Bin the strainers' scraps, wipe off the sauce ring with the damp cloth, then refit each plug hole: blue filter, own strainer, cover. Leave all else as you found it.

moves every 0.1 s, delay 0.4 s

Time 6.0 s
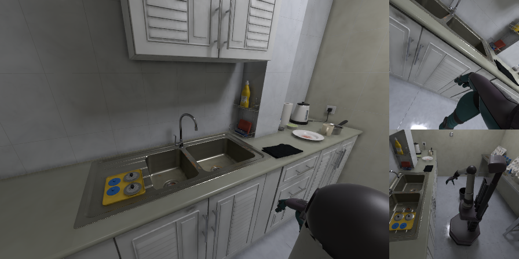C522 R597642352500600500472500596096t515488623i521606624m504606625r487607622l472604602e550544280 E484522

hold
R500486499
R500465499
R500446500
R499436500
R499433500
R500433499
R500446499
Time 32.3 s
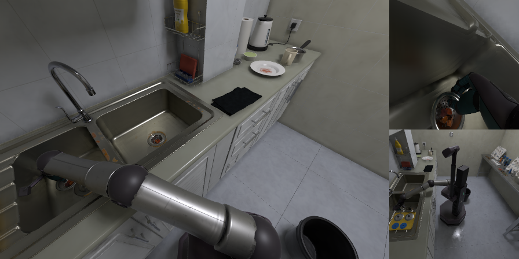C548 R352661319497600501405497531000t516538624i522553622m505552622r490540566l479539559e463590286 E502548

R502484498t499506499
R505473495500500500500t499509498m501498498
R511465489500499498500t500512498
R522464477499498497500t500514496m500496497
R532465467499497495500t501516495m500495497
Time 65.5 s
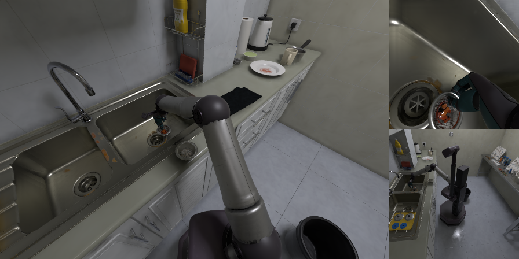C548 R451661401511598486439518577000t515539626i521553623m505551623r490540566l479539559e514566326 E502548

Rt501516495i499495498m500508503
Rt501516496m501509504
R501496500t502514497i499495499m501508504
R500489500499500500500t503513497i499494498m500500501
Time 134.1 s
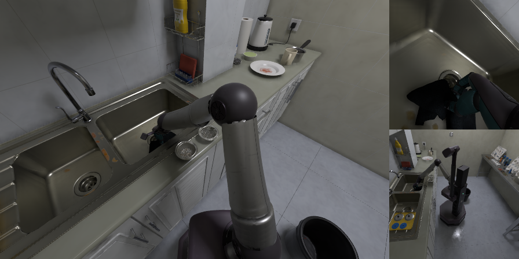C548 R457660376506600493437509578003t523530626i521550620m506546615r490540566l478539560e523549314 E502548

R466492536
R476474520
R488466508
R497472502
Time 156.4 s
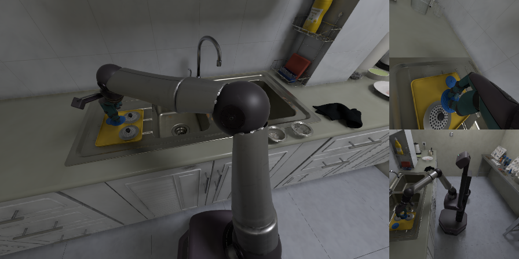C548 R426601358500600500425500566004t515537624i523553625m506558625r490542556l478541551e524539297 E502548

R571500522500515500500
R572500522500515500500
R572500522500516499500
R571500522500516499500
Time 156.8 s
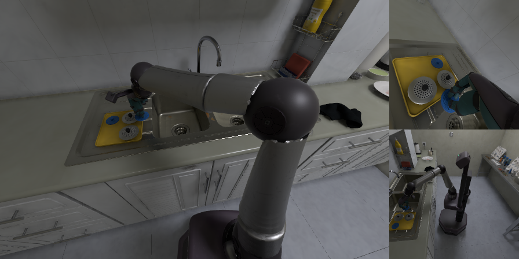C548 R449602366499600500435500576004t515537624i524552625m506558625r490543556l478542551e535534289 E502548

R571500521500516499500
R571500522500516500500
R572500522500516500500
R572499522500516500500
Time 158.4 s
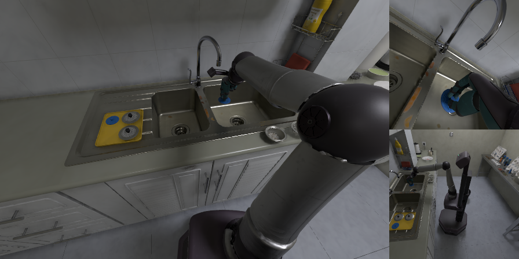C548 R542603396500600500502500600004t515537624i524553625m506558625r490543556l478542551e550533282 E502548

R543549522501507499500
R531558519501505499500t499509497m499493496
R517566516501501500500t499510496i499498499m499492496
R507570514500498500500t499512496i499497499m499491496
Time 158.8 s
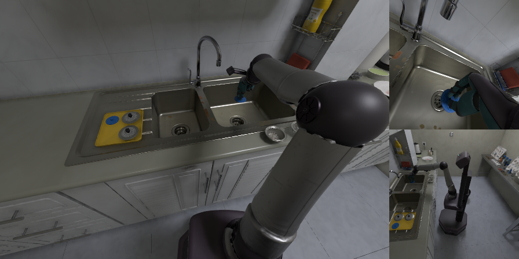C548 R563611405499600499516501599004t515537624i524553625m506558625r490543556l478542551e555537292 E502548

R501571513500497500500t499511496
R498570511
R497563509501501500500
R498554506
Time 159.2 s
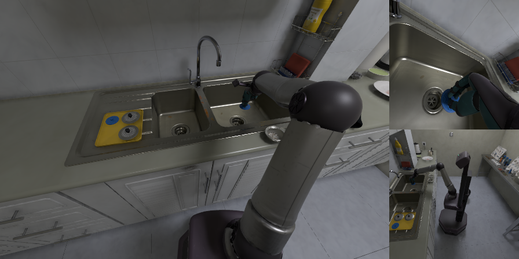C548 R571631411500600500519500598003t515537624i524552625m506557625r490543556l478542551e560544303 E502548

R498545504501502499500
R500539501
R499536500
R500534499
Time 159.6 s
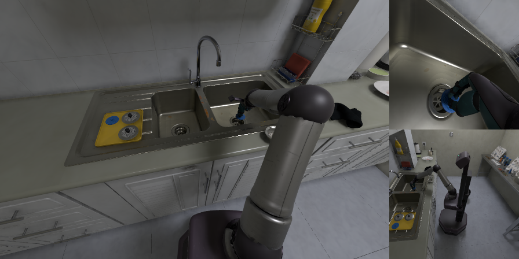C548 R570651414500600499518501598002t515537624i524552625m505557625r490543556l478542551e561551311 E502548

R500528499
R500522499
hold
R500506499
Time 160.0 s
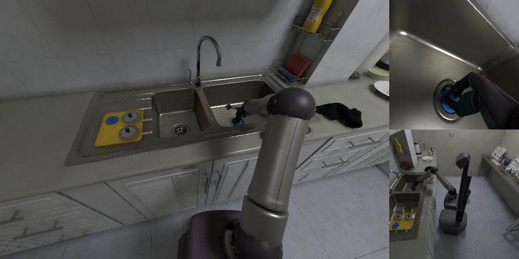C548 R570666415500600500519500598002t515537624i524552625m505557625r490543556l478542551e559558319 E502548

R500502499
hold
hold
hold
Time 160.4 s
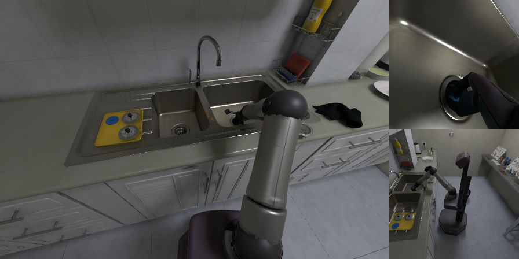C548 R570671415500600500519500598002t515538624i524552625m505557625r490543556l478542551e559561322 E502548

Rt499505499i500499500m500495498
Rt500499500i500499500m500499500
Rt500498500i500502500m500502500
Rt500496500i500504500m500504500
Rt500490500i501514500m500508499r500499502l500499502
Rt500487500i501515499m501508499r501497503l500499504
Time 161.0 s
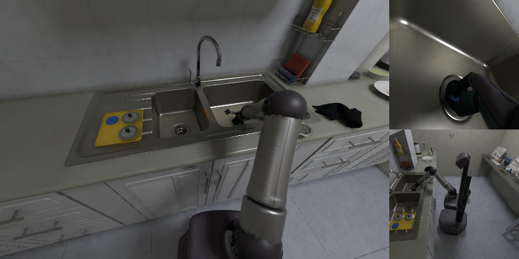C548 R570672415500600500519500598002t515538624i524552625m505558625r490543556l478542551e559561322 E502548

Rt500484502i499512500m501509500r500498506l500499503
Rt500481502i499503500m501511501r500499504l501499505
Rt500479503m501512502
Rt500477502i500498500m501514502r500500502l501499504
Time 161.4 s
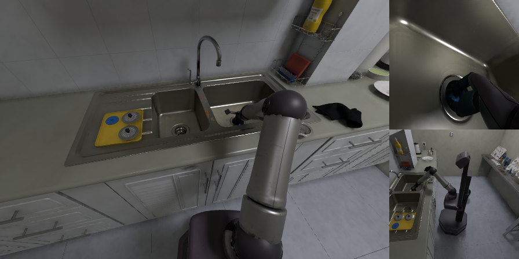C548 R570672415500600500519500598007t515538622i524560625m505560624r490542557l478541552e559561322 E502548

Rt500475503m501515503r500500502
Rt500473503i500499500m501517503r500500502
R499498497t500471503m501518504r500500502
R499492497t500470503m501519504r500500502
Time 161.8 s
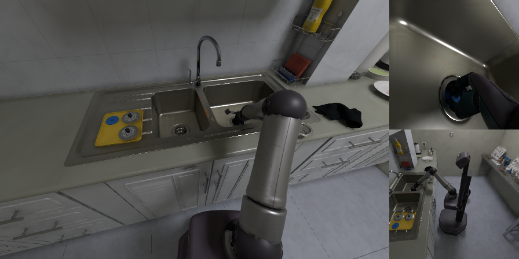C548 R570671415500600500520499598011t515537622i524567625m506560623r490540562l479540557e559561322 E502548

R499481497t500469502m501520504
R499469497t501471501m500518503
R500458496499501501500m500513502
R500447493499502501500t501496502m499497500e504477475
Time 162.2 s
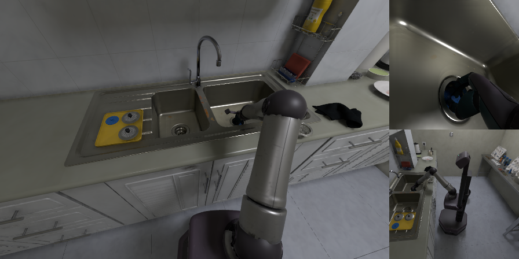C548 R570670416501600501520499598015t515534622i524566625m507562623r490540565l479539559e559560322 E502548

R501438492499502501500t500509501m499487499e504475471
R503433491498500501500t500512500m500486498e504475469
R503431490t500509499m500492499e503477469
R503429489497500501500t500507499m500496499
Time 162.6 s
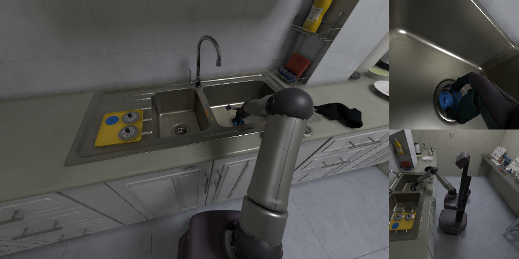C548 R570660415500600500520500598049t515510624i524566625m507581627r490540566l479539559e559554315 E502548

R505430487497501501500t500504500m500499500
R508431484497502502500t500504500
R514435479496503502500t501507498i500496499m500496498
R522440472496505502500t501518495i499491498m499491497r500500497l500500498
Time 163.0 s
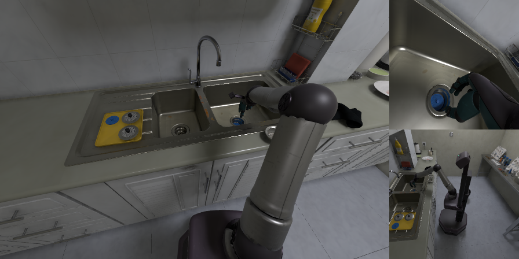C548 R572642416499600498521502598030t515522624i524566625m507567625r490540566l479539559e561548311 E502548

R530449466496507501500t500504499i500499500m500498499r500501500l501500500
R538459460496509501500t500508498i499498499m500497499r500500498l500500498
R544469456496510501500t499490503i501506501m500506502r500500502l500500501
R548479453496512501500m500505502l500500501
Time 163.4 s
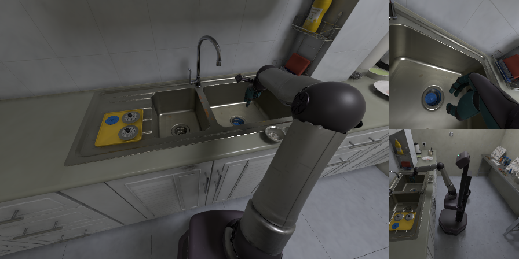C548 R575617410497600494523506597019t516530623i524564625m506564624r490540566l479539559e560541299 E502548

R550487452497513501500
R552494452497516501500
R553498452497517501500
R553499452497518501500i500500501
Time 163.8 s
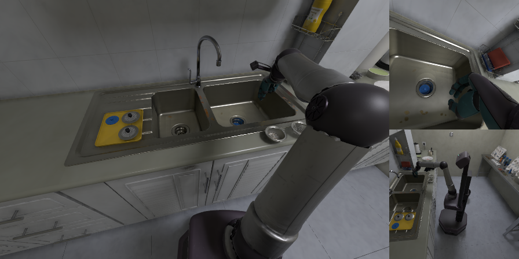C548 R587604397495599491533510594014t515534623i523563624m506563624r490540565l479539558e560536289 E502548

R552500453497516501500
R549500454497512501500
R540501462498508501500
R527500474
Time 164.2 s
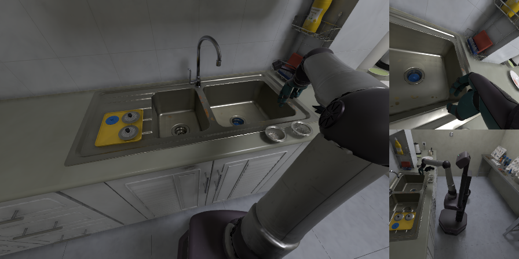C548 R602601379492599488549514586023t515528624i524566625m506566625r490540566l479539559e556534281 E502548

R514499486499502500500
R506499494
hold
hold
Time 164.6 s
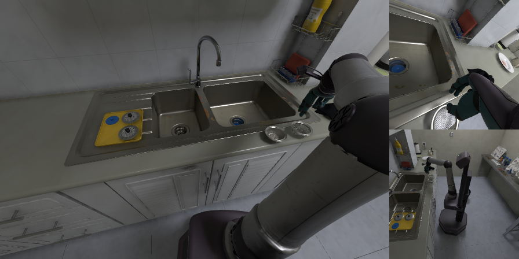C548 R617602365489599487560517578023t515528624i524566626m506566625r490540566l479539559e557533278 E502548

hold
hold
hold
hold
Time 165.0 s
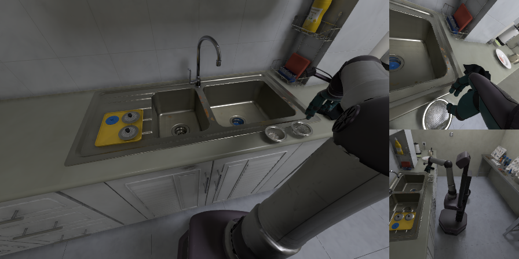C548 R620602363489598486561518577023t515528624i524566626m506566625r490540566l479539559e557533278 E502548

R499499499
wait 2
R497512498t500496500i500504500m500504500
R496525498
R496531497
R497528498
R499521498
R499515499
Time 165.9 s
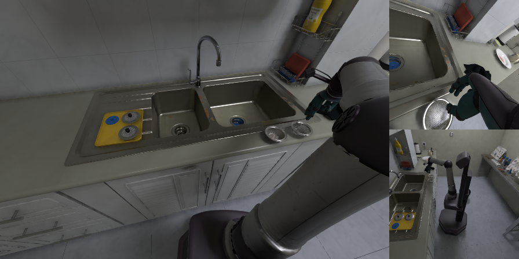C548 R619605363489598486561518577028t515525624i524568626m506569625r490540566l479539559e557533278 E502548

hold
R500504499
R500501499
hold
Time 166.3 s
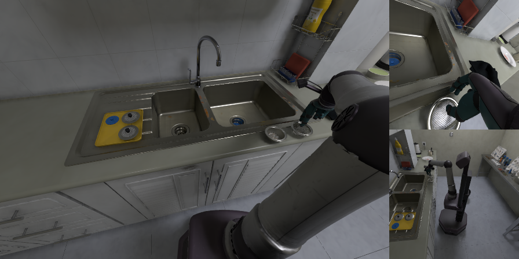C548 R618612363489598486561518577031t515524624i524569626m506570625r490540566l479539559e558533278 E502548

hold
Rt501507500i497494499m498494500
Rt501509501i498492499
Rt501509500i498492498m498494500
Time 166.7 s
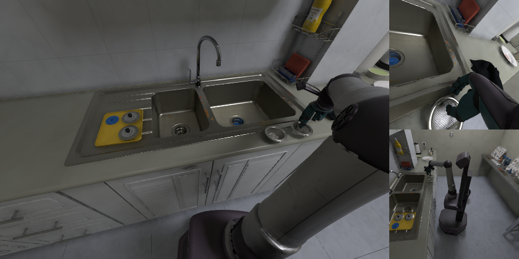C548 R618614363489598486561518577031t515524624i524569626m506570625r490540566l479539559e558534279 E502548

Rt501511499i499492498m499493499
Rt501510499i499492498m500493499
Rm500493498
Ri500493498m500493498
Rt500503499i500493498m500493498
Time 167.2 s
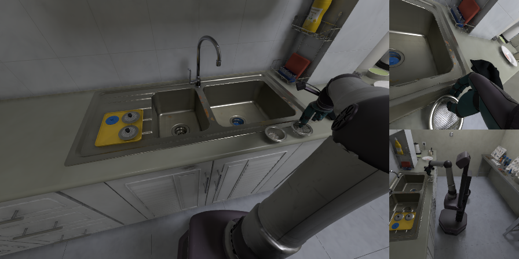C548 R618614363489598486561518577013t516534625i521560624m504563625r490540566l479539559e558534279 E502548

Rt500505499i500493498
Rt499507498i499493498m501493498
Rt499509497i499492497m501493497
Rt499510496i499491495m501492496
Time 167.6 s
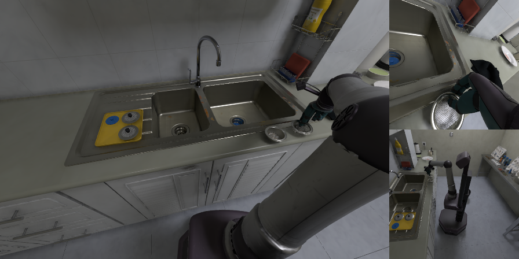C548 R618614363489598486561518577000t516539624i521554623m504555623r490540566l479539559e558534279 E502548

Rt499511496i499491496m501491495
hold
R499495499
R500488499500500501500t498505498i500493497m499500499
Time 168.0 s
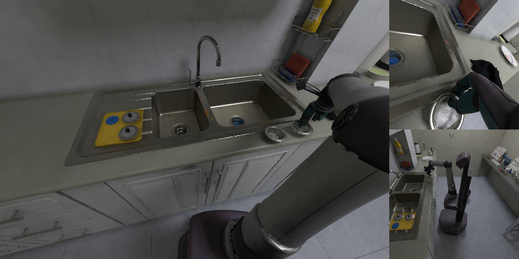C548 R618614363489598486561518577000t516538625i521551622m504551623r490540566l479539559e558534279 E502548

R498476502498500502500t499509497i500491495
R496465506496499503500t499513496i500491495m499501499
R487460515496496503500t500517495i499491495m499500499
R475463528498492502500t501517495i499491495m499498498
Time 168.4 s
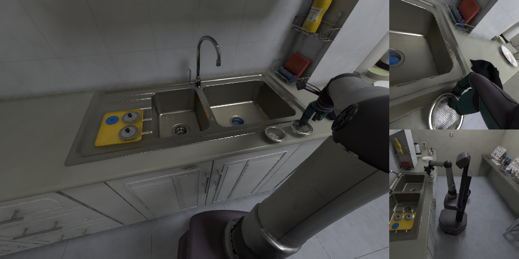C548 R618613363489598486561518577000t516537625i520550622m506550622r490540566l479539559e558534279 E502548

R463472539500489501500t502518494m499496498e504504513
R455483546501486500500
R452491549501485500500
R450496550501485499500
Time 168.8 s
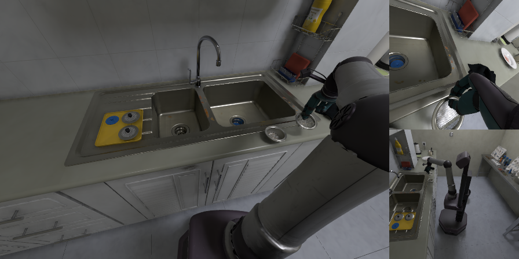C548 R616603366486597482559522578000t513538625i521548621m504553622r490540566l479539559e558534280 E502548

R450500550502486499500
R450505549502487499500
R453513548503487500500
R456524547503488500500
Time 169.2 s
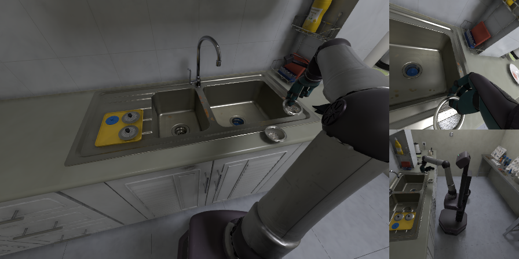C548 R602597381489598481546522586000t512538625i525546620m503553622r490540566l479539559e559536285 E502548

R462535543503490500500
R467545539503492499500
R474554532503494499500
R481560527
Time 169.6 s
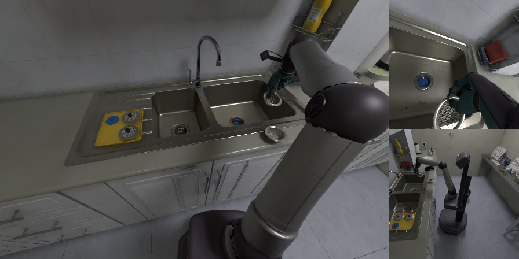C548 R587601401493598481530520593000t512538625i525546620m503553622r490540566l479539559e562541299 E502548

R487564522502499499500
R492567518
R494566515502499499500
R496565512503497500500
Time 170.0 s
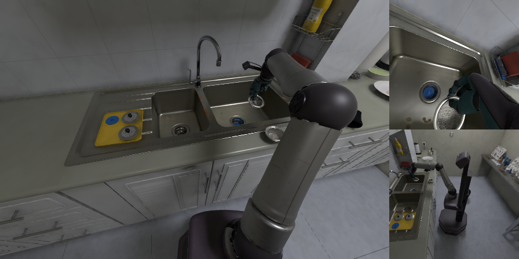C548 R578615412495599483523517596000t512538625i525546620m503553622r490540566l479539559e562545306 E502548

R497553510503496500500
R498536506
R499518503
hold
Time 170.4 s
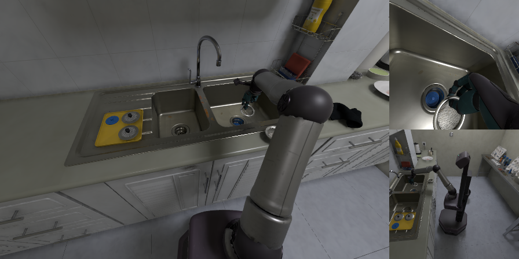C548 R575640420497599485522515596000t512538625i525546620m503553622r490540566l479539559e563554317 E502548

hold
hold
hold
hold
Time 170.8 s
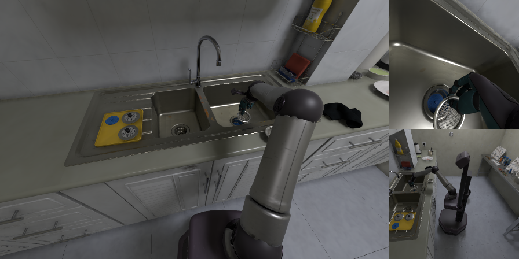C548 R574649421497599486519514597000t512538625i525546620m503553622r490540566l479539559e564558320 E502548

R491511508
R484522516e495519519
R483531517e495523522
R489532511e497520518
R495526504e499515512
R498519501
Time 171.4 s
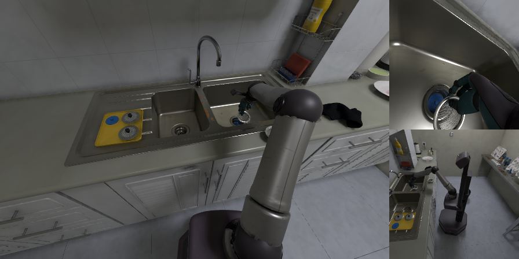C548 R573651423497599487519514597000t512538625i525546620m503553622r490540566l479539559e564560323 E502548

R499511500
hold
Rt502506498i498498499m502494499
Rt504509497i498497499m502495500
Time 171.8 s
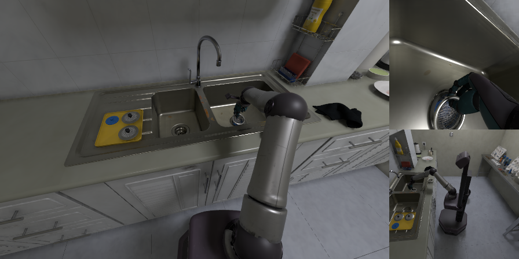C548 R569660423497599486519514597000t512538625i525546620m503553622r490540566l479539559e562564324 E502548

Rt505512495i497496498
Rt506516494i497494497m501493498
Rt500493499i502506502m500505500
Rt501493499i500505501
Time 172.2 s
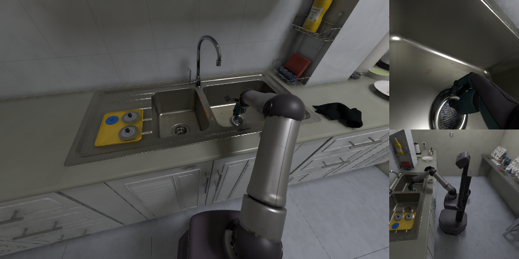C548 R569663427497599487519514597000t512538625i524546620m503553623r490540566l479539559e563566328 E502548

Rt502492499i501505500
Rt499487500i500505500m500505499
Rt497492501i501507502m500505500
Rt497496501i501509503m500505499
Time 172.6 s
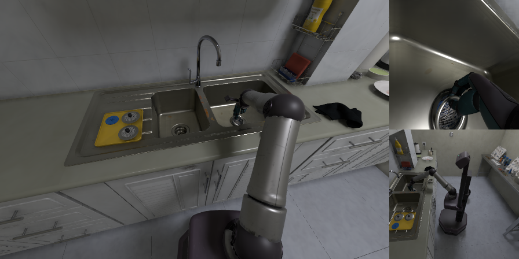C548 R569663427497599487519514597001t513536624i525548621m505555624r490540566l479539559e563566328 E502548

Ri501509502m500506500
Rt499502500i502508501m500506500
Ri502507501m500507501
Ri502508501m500506501
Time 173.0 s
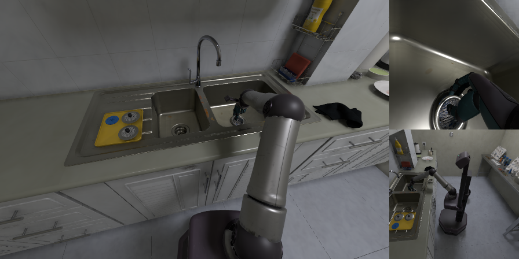C548 R569663427497599487519514597018t513524624i525554621m504561623r490540566l479539559e563566328 E502548

Ri502506501
Ri498505501
Ri498506501
Ri498508501
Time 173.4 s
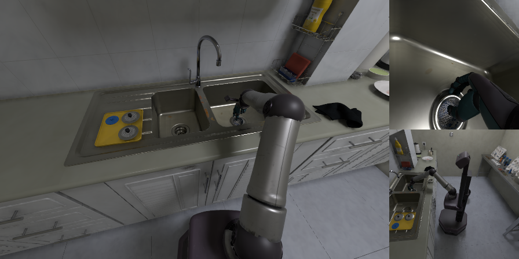C548 R569663427497599487519514597027t511525624i527566624m504569624r490540566l479539559e563566328 E502548

R500499499t504492500i499507501m502504501
R500494499t504480500i500521500m502516501
R500486499t504479501i499527500m502518501
R500474498500501500500t501485500i498529499
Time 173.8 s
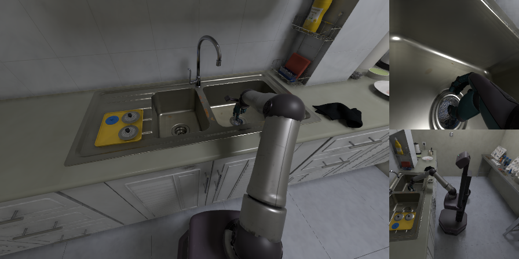C548 R569663427497599487519514597030t511525624i525569625m504572624r490540566l479539559e563566328 E502548

R501463496501503500500i498509499
R502450490502505500500i500496500
R503442485503507500500i501492501
R504435481503507500500
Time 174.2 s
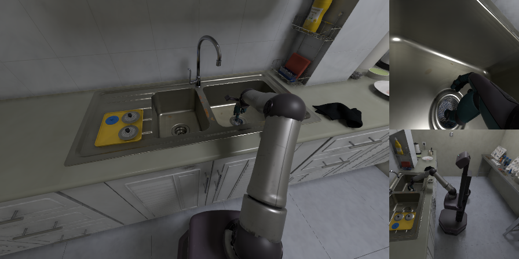C548 R569662427497599487519514597061t515510625i525587625m506585626r490540566l479539559e563565328 E502548

R505433479504506501500
R507433478504506501500
R509434477504507501500
R515436476504510501500
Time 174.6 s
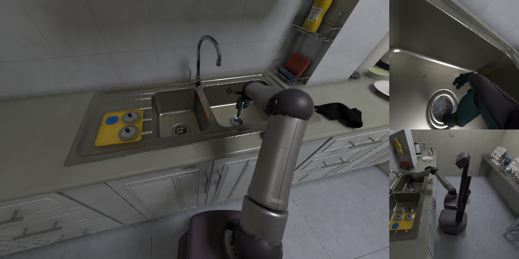C548 R570647424496599489524512596074t515503624i524593625m507590626r490540566l479539559e561557321 E502548

R523439475505512501500
R533446474505514502500
R542453473505516502500
R552464474505518502500
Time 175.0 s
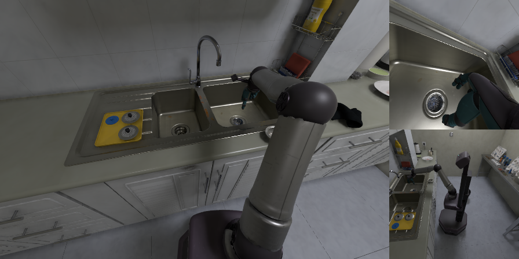C548 R572623417495600495532507594073t515503624i524591625m507590626r490540566l479539559e557544306 E502548

R558473475505519501500
R563483476505520501500
R565490478504520501500
R567495479504520501500e513501498
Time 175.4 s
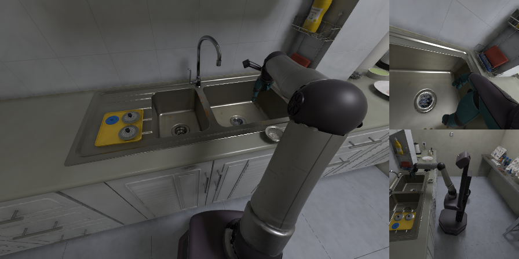C548 R581607410493600501545503589073t515503624i524591625m507590626r490540566l479539559e556539298 E502548

R568498480504520501500
R567500480504519501500
R567501480504519500500
R567501481504519500500
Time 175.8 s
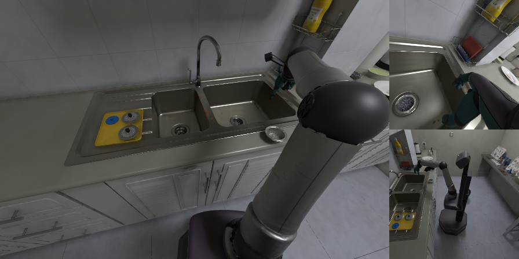C548 R604600402492599509566499575073t515503624i524591625m507590626r490540566l479539559e558538293 E502548

R567501481505519500500
R567501480505518500500
R567501480505517500500
R567501480504516500500
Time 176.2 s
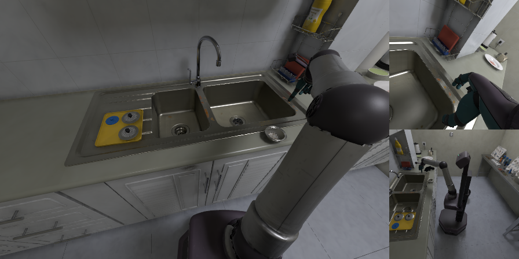C548 R623602396493599514579497561073t515503624i524591625m507590626r490540566l479539559e562541293 E502548

R566502481504515500500
R564501481504514500500
R559501482504513500500
R543500487503510500500
